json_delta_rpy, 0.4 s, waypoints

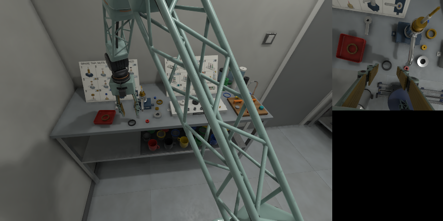R 734 359 102, 1 -1 -100, 0 -100 1, 72. Camera 61 201 737, 72 -8 -69, -10 -99 0

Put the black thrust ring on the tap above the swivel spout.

{"arm": {"position": {"x": -5.2, "y": 2.6, "z": -74.9}, "rotation": {"roll": 0.4, "pitch": 0.6, "yaw": 0.0}}}
